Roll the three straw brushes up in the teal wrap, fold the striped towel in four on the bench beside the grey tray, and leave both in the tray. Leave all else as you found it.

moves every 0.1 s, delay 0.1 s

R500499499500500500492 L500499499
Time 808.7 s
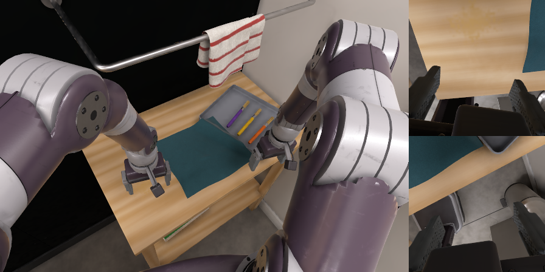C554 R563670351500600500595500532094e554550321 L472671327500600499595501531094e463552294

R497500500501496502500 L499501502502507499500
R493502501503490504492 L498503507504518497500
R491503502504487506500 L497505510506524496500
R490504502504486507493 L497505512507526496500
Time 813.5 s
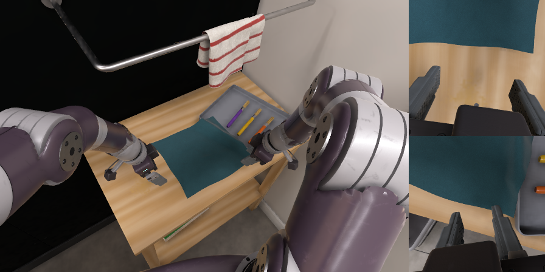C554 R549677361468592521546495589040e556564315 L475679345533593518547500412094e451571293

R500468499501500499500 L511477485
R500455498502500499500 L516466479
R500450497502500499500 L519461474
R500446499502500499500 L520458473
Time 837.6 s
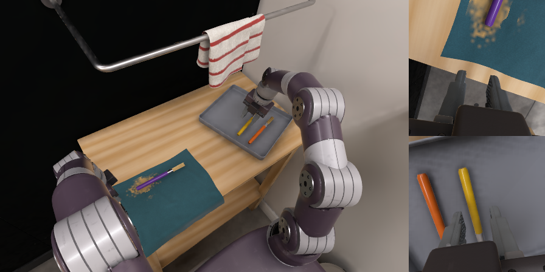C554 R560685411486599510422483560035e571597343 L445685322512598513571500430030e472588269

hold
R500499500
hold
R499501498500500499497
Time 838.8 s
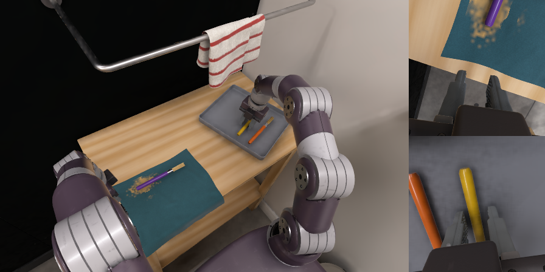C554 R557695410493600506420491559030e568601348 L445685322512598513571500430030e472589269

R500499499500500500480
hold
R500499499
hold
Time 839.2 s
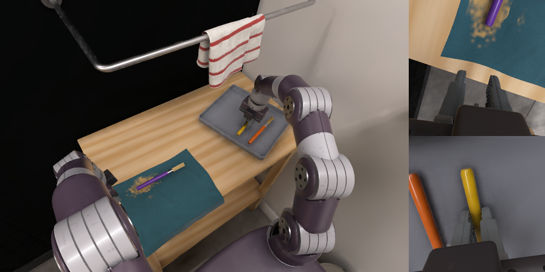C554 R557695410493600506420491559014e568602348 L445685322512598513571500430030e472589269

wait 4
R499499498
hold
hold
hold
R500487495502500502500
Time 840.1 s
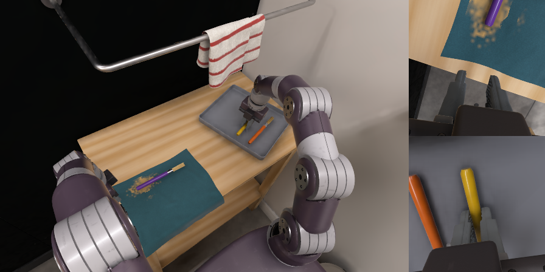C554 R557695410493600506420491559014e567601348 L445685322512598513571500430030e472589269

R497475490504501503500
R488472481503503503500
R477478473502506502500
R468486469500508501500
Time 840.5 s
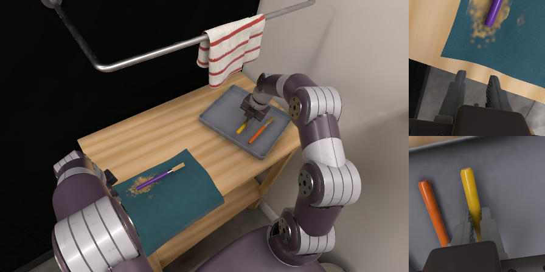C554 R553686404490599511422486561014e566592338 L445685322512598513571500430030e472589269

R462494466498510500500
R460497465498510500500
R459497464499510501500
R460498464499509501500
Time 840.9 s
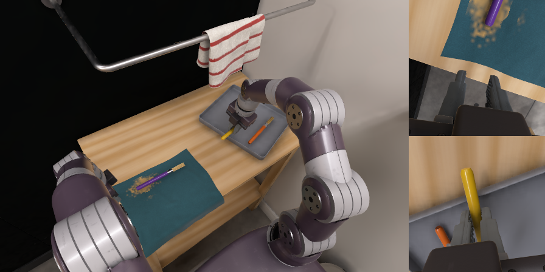C554 R535683389492599512433486573014e560588328 L445685322512598513571500430030e472589269

R460499463498507501500
R459500464498506501500
R459501464499505501500
R460502463499504500500
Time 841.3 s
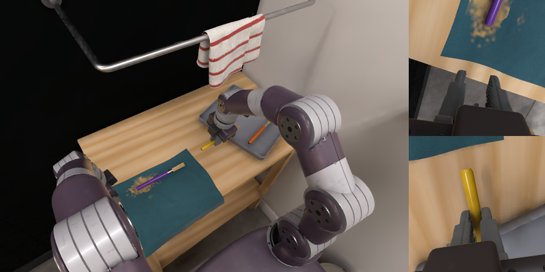C554 R519683376493599511440487579014e553586321 L445685322512598513571500430030e472589269

R461503463498503500500
R460505463
R460506463498500500500
R461506463498500500500
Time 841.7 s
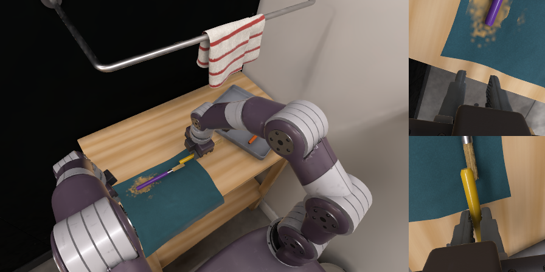C554 R499686359494599510443488581014e545587317 L444685322512598513571500430030e472589269

R462507463498500500500
R461507463498500500500
R463508464498501500500
R470511471498501499500
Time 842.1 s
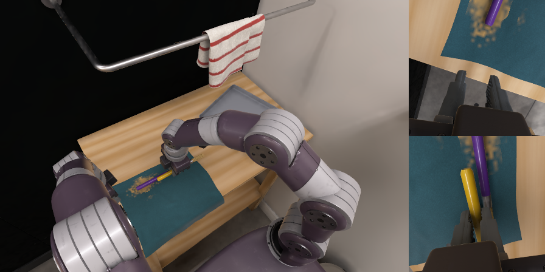C554 R482689344495600508443491582014e534591313 L444685322512598513571500430030e472589269

R478515479
R487516488498500499500
R494515494498500499500
R498511498
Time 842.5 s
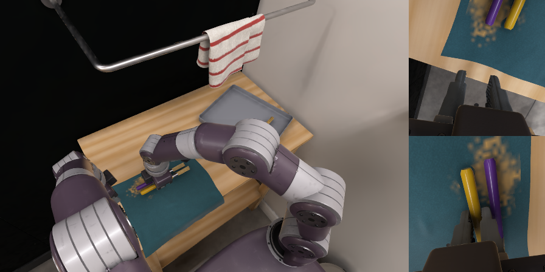C554 R476695339497600506443494582014e527596313 L444685322512598513571500430030e472589269

R500506499499500500510
R501504498499500500507
hold
hold
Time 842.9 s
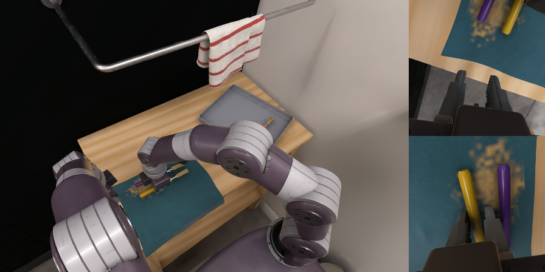C554 R475696338497600504443495582021e526597313 L445685322512598513571500430030e472589269

hold
hold
R502500500
R505490503
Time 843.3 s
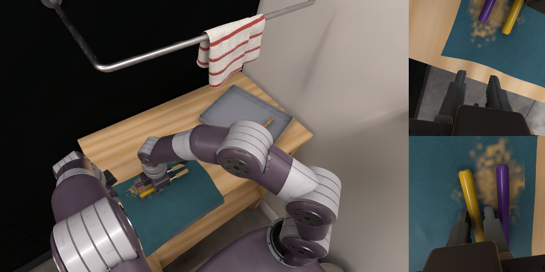C554 R475696338497600504443495582021e527597313 L444685322512598513571500430030e472589269

R510478507501499500503
R522475515501498501500
R535480524501496502503
R542487529501495502500
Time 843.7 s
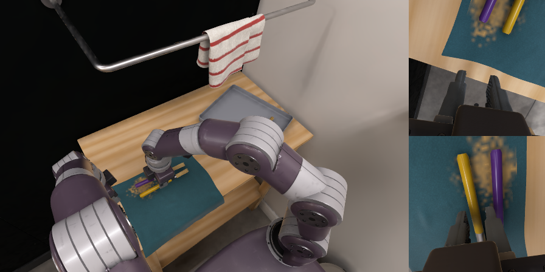C554 R482689343496600505442494581027e536590314 L444685322512598513571500430030e472589269

R544492531501495501503
R544494531502496501500
R545494531502496501500
R546494532502497501500
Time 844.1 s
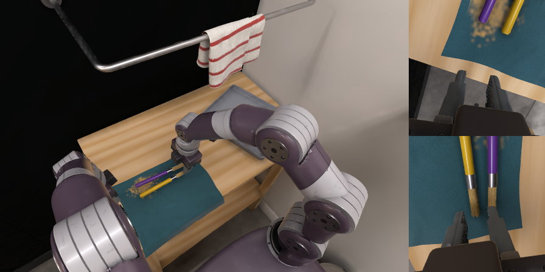C554 R501685356493600506436490577030e548585316 L444685322512598513571500430030e472589269

R545495531502497500505
R545496531502497499500
R546497532502498499500
R546498532502498499500
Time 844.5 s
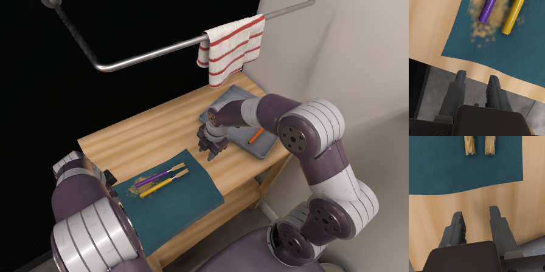C554 R521683369491599508433488573035e557584319 L445685322512598513571500430030e472589269

R546499532502498498500
R545500532501498498500
R545500531500498498500
R546501531500497498500
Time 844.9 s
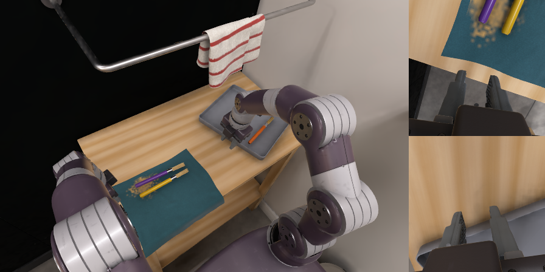C554 R543683384492599508430489571035e563585326 L445685322512598513571500430030e472589269

R546501531500497498500
R546501532500496498500
R545501531500496499500
R539501527500496499500
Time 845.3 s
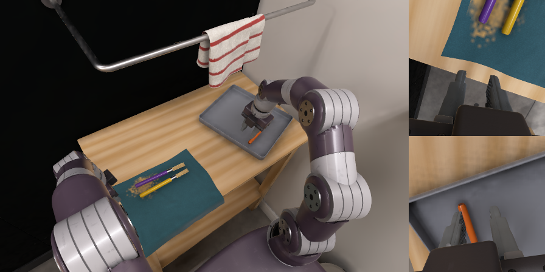C554 R560684395493600507427490567035e571589335 L445685322512598513571500430030e472589269

R532501521500496499500
R518500512
hold
hold
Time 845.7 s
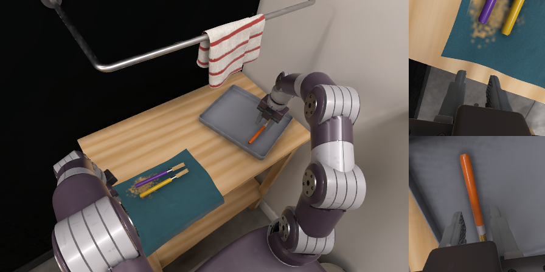C554 R572685403493600506424491564035e574592340 L445685322512598513571500430030e472589269

R500499499
R499501499500500499497
R494509495497499496500
R490517490495499494500
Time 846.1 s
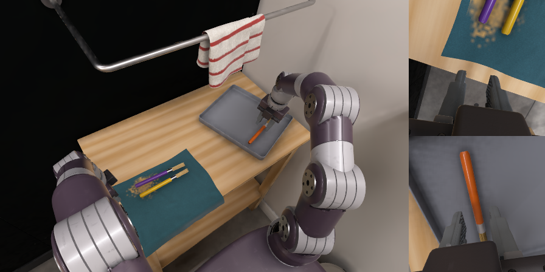C554 R571685402494600505424492564032e573593341 L445685322512598513571500430030e472589269

R492521492496499495500
R497519496
R500512498
R500505498
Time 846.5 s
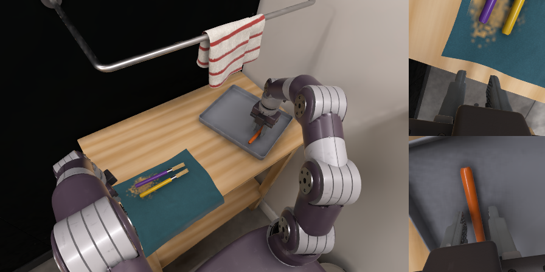C554 R568694400500600500423500563032e571596344 L445685322512598513571500430030e472589269

hold
hold
R500499499500500500479
hold
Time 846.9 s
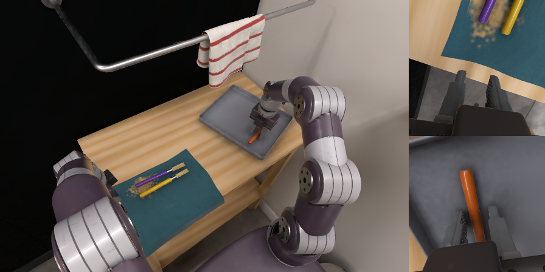C554 R568695400500600500423500563032e571597344 L445685322512598513571500430030e472589269

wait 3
R500499499500500500496
R500499499500500500505
hold
hold
R499487494502500501500
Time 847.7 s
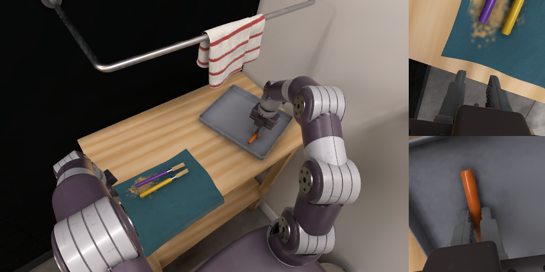C554 R568695400500600500423500563014e571597344 L445685322512598513571500430030e472589269

R497475489504501503500
R487473481505503503500
R475479474504506503500
R464487470502508502500e488488470 Le500499500
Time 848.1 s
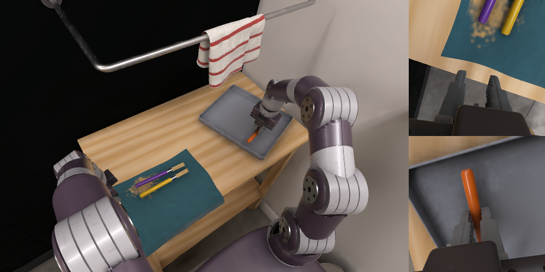C554 R562685393497600507426492567014e569588332 L445685322512598513571500430030e472589269

R459493468501509502500
R456497467501508502500
R456497467500508502500
R457498466500507502500
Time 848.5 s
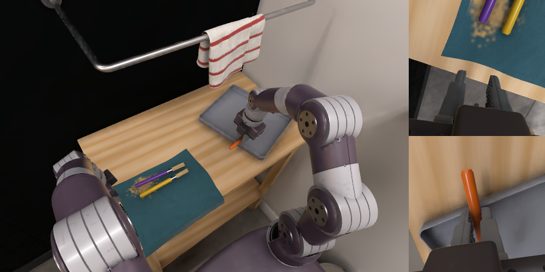C554 R541683378496599510436490576014e563585322 L445685322512598513571500430030e472588269

R457499466500506503500
R457500466499504503500
R456500466499503502500e485496489
R456501465499503502500e484497491
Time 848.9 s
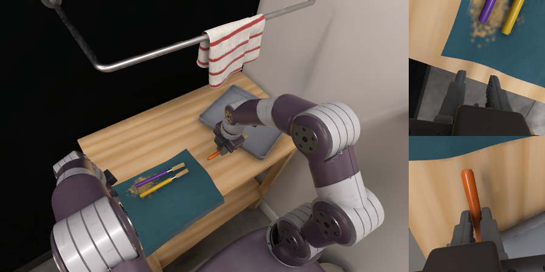C554 R522683364494599511441488580014e558583315 L445685322512598513571500430030e472588270

R457502465e483500492
R457504465498501501500 Le501503499
R458504466
R458504465498500500500
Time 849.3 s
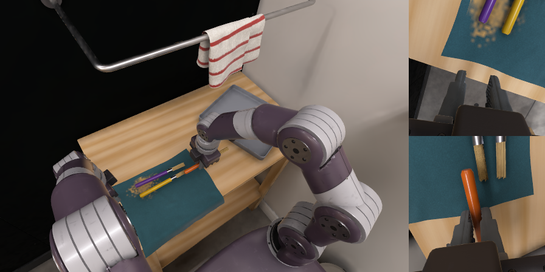C554 R503685350494599510443489581014e550584312 L445685322512598513571500430030e472589269

R458504465
R458506465498500500500
R459507467
R466510472498501500500
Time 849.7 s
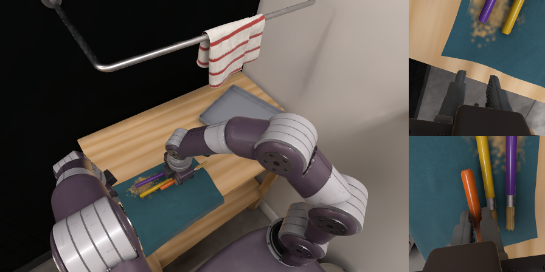C554 R487688338496600508443491581014e539588309 L444685322512598513571500430030e472588269

R476513479498501499500
R486516488498501499500
R493516494498500499500
R498511497
